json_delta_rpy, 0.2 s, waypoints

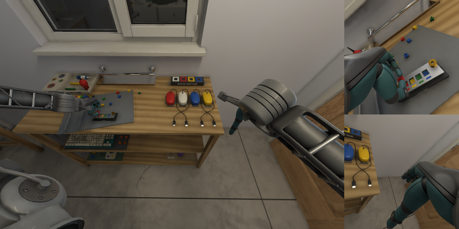R 578 39 236, 0 0 -100, 100 0 0, 96, tips 15 -12 123, 21 106 124, 4 106 125, -13 107 122. L 283 664 47, 0 0 -100, -74 -67 0, 4, tips 18 -32 107, 18 -58 109, 7 -45 63, -10 -42 56. Camera 216 49 625, 46 40 -80, 66 -76 0

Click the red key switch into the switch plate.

{"right": {"position": {"x": 0.3, "y": -0.1, "z": 0.2}}, "left": {"position": {"x": -3.9, "y": -1.2, "z": -5.7}, "rotation": {"roll": -0.2, "pitch": 0.1, "yaw": -0.7}, "grip": 0.00, "thumb": {"thumb_x": -0.2, "thumb_y": -4.3, "thumb_z": -2.5}, "index": {"index_x": 1.1, "index_y": 6.3, "index_z": -3.2}, "middle": {"middle_x": 0.0, "middle_y": 0.0, "middle_z": -0.1}, "ring": {"ring_x": 0.0, "ring_y": 0.7, "ring_z": -0.2}}}
